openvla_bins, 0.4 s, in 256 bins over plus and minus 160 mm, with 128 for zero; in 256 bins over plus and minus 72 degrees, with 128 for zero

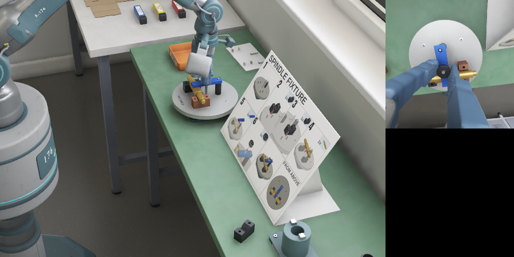R 42 -152 2013, 0 79 61, -14 61 -78, 25. Base. Camera 1235, 0 -79 -62

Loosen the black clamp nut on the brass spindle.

123 129 128 128 163 156 113 128 128 128
